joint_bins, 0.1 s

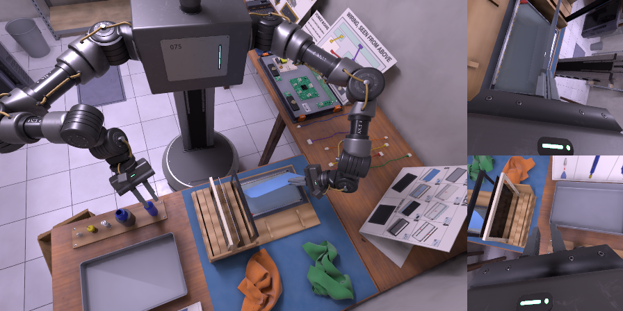R joints 85 50 -74 130 -75 -26 -42, 535 -217 244, 57 30 -76, 46 -89 0, 22. L joints 97 38 -132 72 -45 60 -116, 522 294 114, -36 -61 -71, -82 -15 55, 0. Torso joints 753. Base. Camera 798 -78 977, -44 18 -88, 23 97 8

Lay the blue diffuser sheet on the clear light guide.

128 128 128 128 128 128 128 50 129 126 126 128 128 129 125 0 128 128 128 128
